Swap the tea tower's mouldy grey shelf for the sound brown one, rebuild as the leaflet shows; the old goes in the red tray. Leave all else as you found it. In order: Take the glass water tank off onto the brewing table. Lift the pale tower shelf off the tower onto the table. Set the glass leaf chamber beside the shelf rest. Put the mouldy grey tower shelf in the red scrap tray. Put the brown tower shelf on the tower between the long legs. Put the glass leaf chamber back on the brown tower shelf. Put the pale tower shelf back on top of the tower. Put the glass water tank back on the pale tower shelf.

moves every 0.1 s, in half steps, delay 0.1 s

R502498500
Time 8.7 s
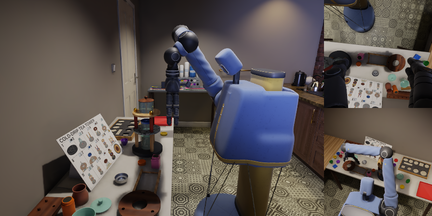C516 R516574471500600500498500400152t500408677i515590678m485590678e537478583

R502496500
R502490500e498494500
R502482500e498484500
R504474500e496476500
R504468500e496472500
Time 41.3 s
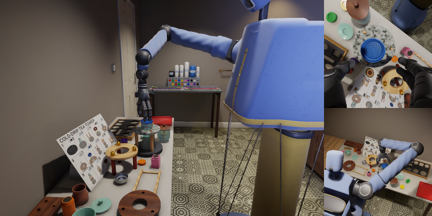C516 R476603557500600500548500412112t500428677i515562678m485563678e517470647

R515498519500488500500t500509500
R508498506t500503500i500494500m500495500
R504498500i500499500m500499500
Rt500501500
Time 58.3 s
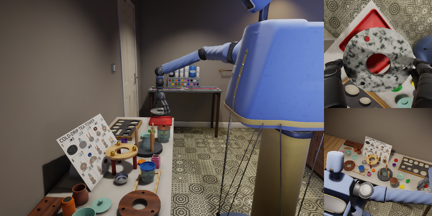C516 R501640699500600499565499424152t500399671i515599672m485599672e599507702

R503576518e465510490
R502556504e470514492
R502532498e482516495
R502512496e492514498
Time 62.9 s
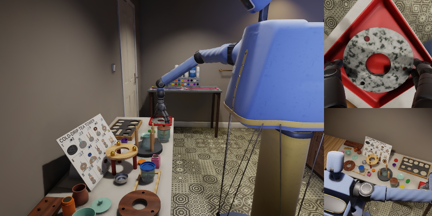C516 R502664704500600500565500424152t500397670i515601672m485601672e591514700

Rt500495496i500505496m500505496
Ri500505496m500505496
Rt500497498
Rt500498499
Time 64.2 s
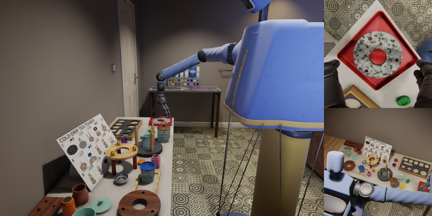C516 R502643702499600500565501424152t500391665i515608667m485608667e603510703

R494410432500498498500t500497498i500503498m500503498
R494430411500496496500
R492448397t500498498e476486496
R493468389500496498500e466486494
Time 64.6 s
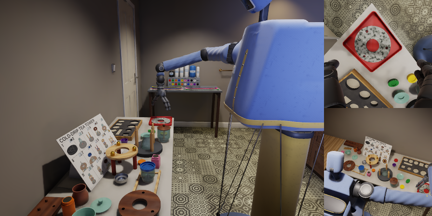C516 R500626687499600501566501425152t500388664i515610665m485610665e603507703

R493480387e460490494
R493486385498496500500e456496491
R493488385498496500500e453492489
R493490383498496498500
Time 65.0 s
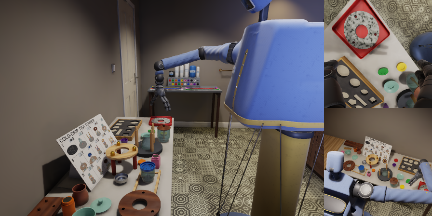C516 R498622663499600501568501427152t500388663i515610665m485610665e594505701

R493488385498496498500
R493488385498496500500
R493488385498496500500
R493488385498496500500e428490473
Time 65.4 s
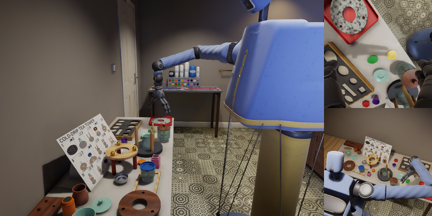C516 R497620639499600501570501429152t500388663i515610665m485610665e579504697

R493488387498496500500e424484469
R493488387498496500500
R493488385498496500500
R493490385500496500500e411476452
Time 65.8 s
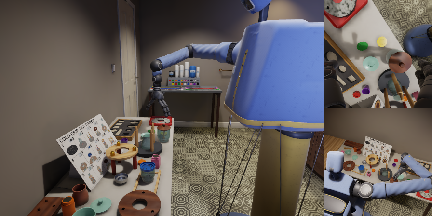C516 R495618614500600500572501431152t500388663i515610665m485610665e561501689

R493488387500496500500e409466446
R493486387498496500500e415474445
R493488387498496500500
R493490387498496500500
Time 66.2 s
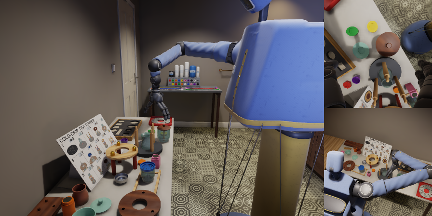C516 R493616590499600501574501433152t500388663i515610665m485610665e541495676

R493490385498496500500e416490429
R493488385498496500500e417462419
R493488385500494500500e417462411
R495488387e425478413
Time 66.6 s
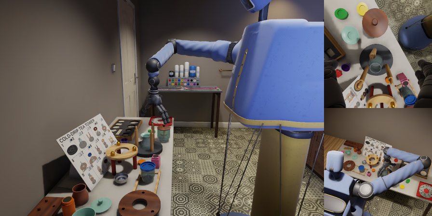C516 R491615566499600500576501435152t500388663i515610665m485610665e521489657

R493488387500496500500
R493488389498496500500
R493488387498496500500
R493488387498496500500e444498406
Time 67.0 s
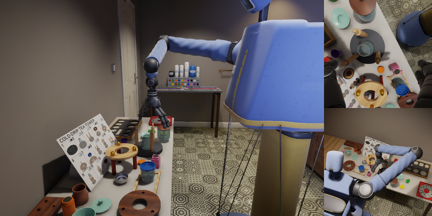C516 R489613542500600500578500437152t500388663i515610665m485610665e506488637

R493490385500496500500e446494402
R493490385500496500500e452476397
R495490387500496500500e459462389
R493488387498496502500e467470394
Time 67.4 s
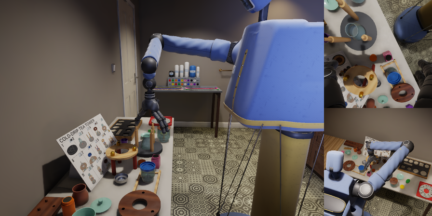C516 R487611517500600501580500439152t500388663i515610665m485610665e495482612

R493488387498496502500
R493490389498496500500
R493488387500496500500
R493490387500496500500e480502397
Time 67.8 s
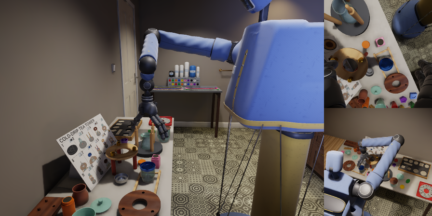C516 R485609493500600500581500442152t500388663i515610665m485610665e489481589

R493488385500496502500e484500397
R493490385498496502500e490502399
R493494387
R493502389500496502500
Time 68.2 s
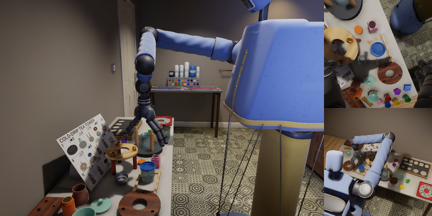C516 R483608469500600500583500444152t500388663i515610665m485610665e486481566

R493510389
R493526389498496500500e503528396
R494540395498496500500
R496560410
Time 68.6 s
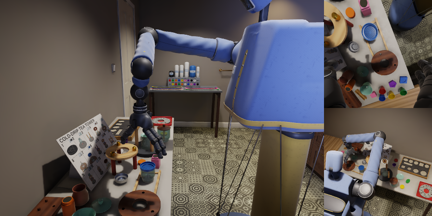C516 R481612445501600500584499446152t500388663i515610665m485610665e487486543

R497576424500498502500
R496592442
R497600456498498504500
R498600472e504586468
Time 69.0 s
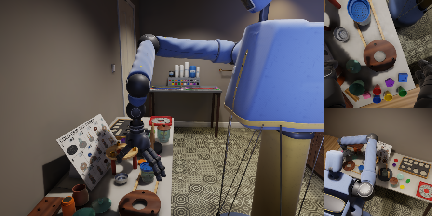C516 R480629430501600501585500447152t500388663i515610665m485610665e489501527

R501594486498498502500
R500572496
R502546500
R502522502
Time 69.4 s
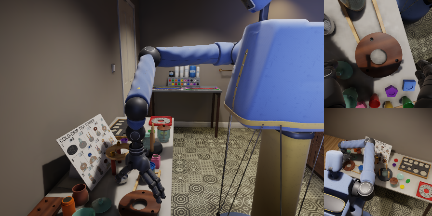C516 R480647426501600500586500448152t500388663i515610665m485610665e490513523

R502508502
hold
hold
hold
